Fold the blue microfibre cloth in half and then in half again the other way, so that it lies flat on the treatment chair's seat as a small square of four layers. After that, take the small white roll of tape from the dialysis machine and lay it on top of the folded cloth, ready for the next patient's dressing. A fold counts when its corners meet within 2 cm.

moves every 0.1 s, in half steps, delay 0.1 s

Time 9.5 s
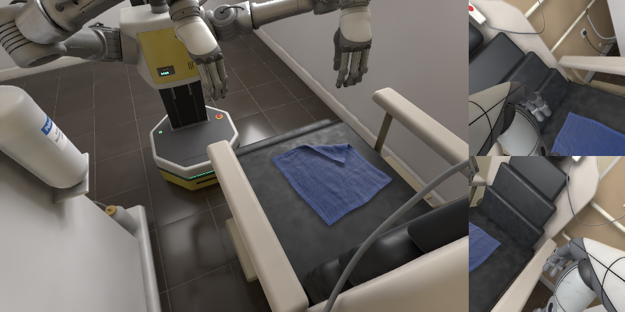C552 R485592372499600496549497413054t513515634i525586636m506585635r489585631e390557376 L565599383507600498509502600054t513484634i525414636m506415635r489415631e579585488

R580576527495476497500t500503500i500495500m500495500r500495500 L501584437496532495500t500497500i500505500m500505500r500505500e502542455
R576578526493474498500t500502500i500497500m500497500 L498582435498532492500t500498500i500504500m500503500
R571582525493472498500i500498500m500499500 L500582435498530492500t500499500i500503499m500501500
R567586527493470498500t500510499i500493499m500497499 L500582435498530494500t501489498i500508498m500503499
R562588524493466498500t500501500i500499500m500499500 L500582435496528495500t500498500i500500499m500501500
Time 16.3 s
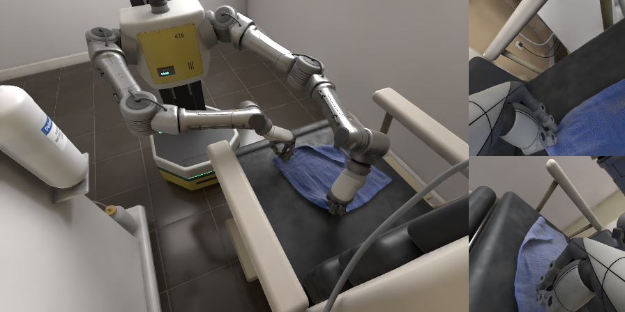C552 R538679386512597478599486493000t517538631i524547633m506546633r489552632e425613379 L572679331514598487571500571000t517460635i525446636m507445636r489448632e557623435

R498496501t500501503m501508502 Lt504465484i496516492m499512494
Rt501505501i500504501r500503500 Lt504469485
Rt501506500 L497496503t503472486i494515493
Rt501506500 Lt503473486
Rt501505500 Lt503474486
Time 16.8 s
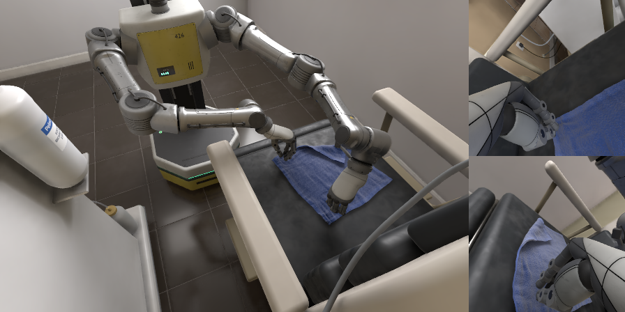C552 R538679386512597478599486493000t517541634i525554635m507555635r489555632e425613379 L572678331513598487571500570000t519449632i529446635m507450634r489448632e557623435

Rt501505500 Lt501486494i493509496m500501499r500496500
Rt501512495i498493497m499496498 Lt501486494
Rt503523490i496487494m499493497 Lt501486494i493511496
Rt503524489i496486493 Lt501485492i494514494
Rt501514494i498491496m500497498 Lt501494497i497510497m499499500
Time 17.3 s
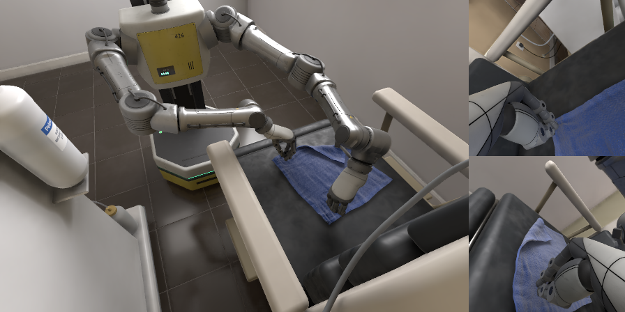C552 R538679386512597478599486493000t518546633i524555636m506552634r489555632e425613379 L572678331513598487571500571000t519448632i527443636m507450633r489445632e557623435

Rt501504498i501496498m501500500 Lt500500499i498506498m499497501
Rt500499499i502498499m500501500 Lt500503500i499504499m499496502
Lt499504500i499503499m500496502
Li499502499
R496500501t500499500i500501500m500503501r500502500 L496498499t499505500i500499500m500494502r500498500
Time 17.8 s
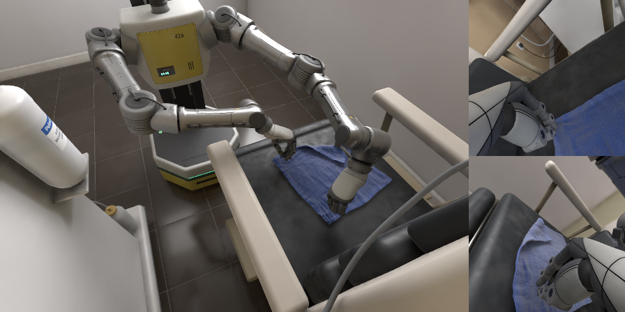C552 R538679386512597478599486493000t518544633i525555635m506553634r489555632e425613379 L572678331513598487571500571000t518452632i526443636m506449634r489444632e557623435

R492500501t498490501i501510502m501512502r500512501 L492500496500498500500t498514501i501491501m500488502r500491500
R489502497502502499500t497480501i501520501m501522501r500517500 L489502493503496501500t496524502i501481502m500477502r500478501
R489504497t496479501i500521501r500519500 L487504492503494503500t496524501i500479501m500477500r500483500
R486504496502502499500i499516499m500513499r500511499 L487504492501494504500i500483500r500490499
R486504496502502499500m499508500r500509500 L489502493501494502500t499507499i499491498m501493499r500493499
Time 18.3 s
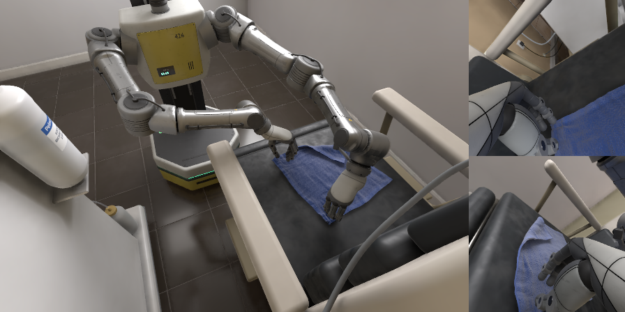C552 R536680386512597479599486492033t514525634i526575636m507574635r489574632e423613378 L570680329512599489569500573036t514476634i527424638m506424636r489426632e555623433

R486504496t500498500 L489502491503494501500t500501500i499497498
R487504500502500499500m500503500 L486502490503494501500
R487504498504500499500t500501500 L487502492501494502500i499501500
R489502497i500499500 L491502497i499501500
R493500498501502502500 L493502498500498500500t500499501
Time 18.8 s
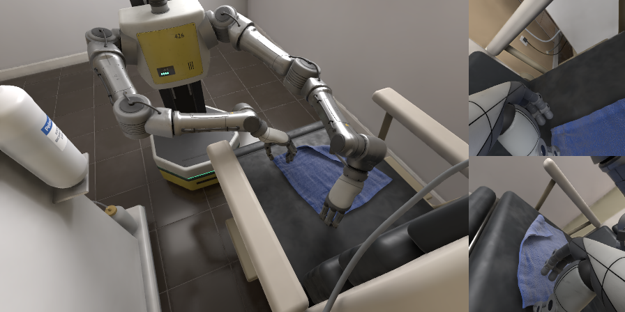C552 R533681385513597481598485491042t514521634i525580636m507580635r489580632e420615376 L568681326511599490565500576043t514479633i526419636m507420635r489420631e552624430

L494500500500498500500
R499498503500500500500
hold
hold
R498508501498502501500 L499510504
